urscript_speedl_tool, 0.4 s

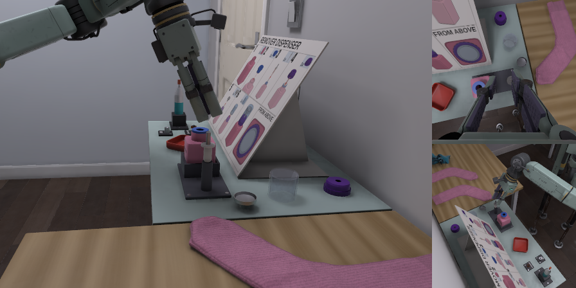R -9 136 622, 41 91 -4, -2 -3 -100, 30. Camera 293, 1 31 95, 100 -4 0

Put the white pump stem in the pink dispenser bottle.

speedl(in_tool([0.007, 0.046, 0.011, -0.10, 0.39, 0.34]), a=5)
rq_move(191)
